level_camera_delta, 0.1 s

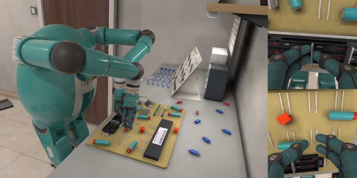R 11 482 765, -3 100 -7, -35 -8 -93, 12, tips 0 -15 145, 12 14 147, -12 14 146. L -35 515 916, 3 100 8, -36 9 -93, 1, tips 0 8 144, 12 -10 147, -12 -10 147. Base. Camera 550, 2 38 92, 100 -6 0

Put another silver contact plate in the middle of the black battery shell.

R500500500500500500499t500500500i500500500m500500500 L500501500500500500501t500500500i500501500m500501500 B500500500
